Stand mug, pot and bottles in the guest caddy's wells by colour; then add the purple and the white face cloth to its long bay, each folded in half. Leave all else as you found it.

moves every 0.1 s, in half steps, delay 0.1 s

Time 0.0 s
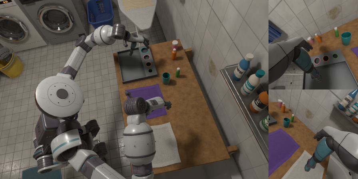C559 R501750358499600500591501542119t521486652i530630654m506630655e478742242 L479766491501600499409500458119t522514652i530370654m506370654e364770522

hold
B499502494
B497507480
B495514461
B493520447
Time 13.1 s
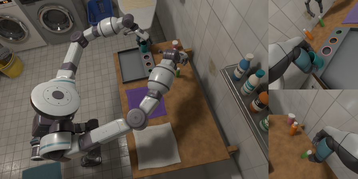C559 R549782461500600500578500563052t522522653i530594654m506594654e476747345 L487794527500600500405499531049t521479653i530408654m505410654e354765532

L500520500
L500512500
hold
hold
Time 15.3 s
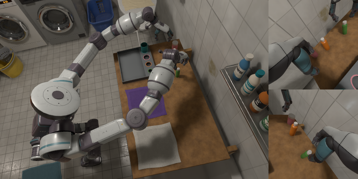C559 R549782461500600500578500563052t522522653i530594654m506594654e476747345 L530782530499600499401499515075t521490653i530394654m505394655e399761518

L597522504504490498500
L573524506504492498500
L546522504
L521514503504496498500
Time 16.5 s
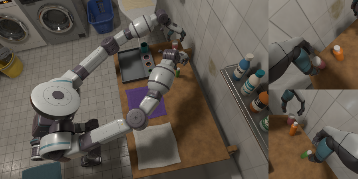C559 R549782461500600500578500563052t522522653i530594654m506594654e476747345 L553787531499600500400499506075t521490653i530394654m505394655e423759502

R497542498t500505500e505504484 L502546497i500505500
R500548500t500505500i500495500m500495500 L501552498t500496500i500505500m500505500
R500552500t500504500i500495500m500495500 L500548500t500496500i500505500m500505500
R499552502t500504500i500495500 L499538502t500496500i500505500m500505500
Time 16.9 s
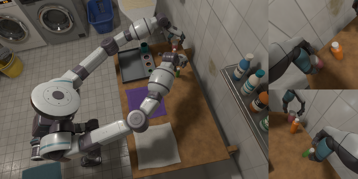C559 R549790461500600500578500563042t522527653i530589654m506589654e477748342 L553796530499600500400499506065t521485653i530400654m505399655e421763503

R500544500t500504500i500495500m500496500 L499520502t500496500i500505500m500505500
R498534499t499504500i500495500m500496500 Lt500496500i500505500m500505500
R499516497t499504500i500495500m500496500 Lt500496500i500505500m500505500
R500504500t500505500i500495500m500495500 Lt500496500i500505500m500505500
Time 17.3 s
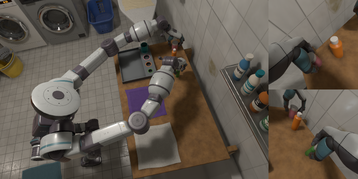C559 R549799461500600500578500563032t522531653i530583655m506584654e478753342 L553801530499600500400499506054t521480653i530406655m505406655e421766504

Rt500505500i500495500m500496500 Lt500496500i500505500m500505500
Rt500500499i501500500m500495500 Lt500496500i500505500m500505500
Rm500495500 Lt500496500i500505500m500505500
Rm500495500 Lt500501500i500499500m500505500
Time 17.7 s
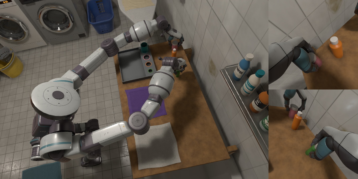C559 R549800461500600500578500563025t521533653i530580655m506578654e478753342 L553801530499600500400499506043t521476653i530412655m505413655e421765504

Rt500501500i499499500m500501500 Lm500502500
Rt501507499i499496499m500501499 Lt500493499i500504499
Rt501510499i499494499m500500499 Lt501486498i500508499m500502499
R500498500i500494498m500497499 Lt501483497i500510498m501504498
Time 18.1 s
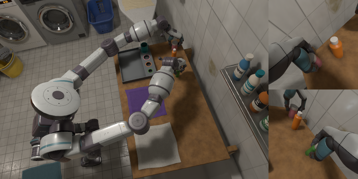C559 R549800461500600500578500563024t521534653i530579655m506577654e478753342 L553801530499600500400499506043t521477653i530412654m505415655e421765504

R497482501t500509498i500493498
R490464501 L498498499i499510498m500506498
R465452507t500510498i500493498m500496499 L497482498500502500500
R438452514i500492498 L490464497
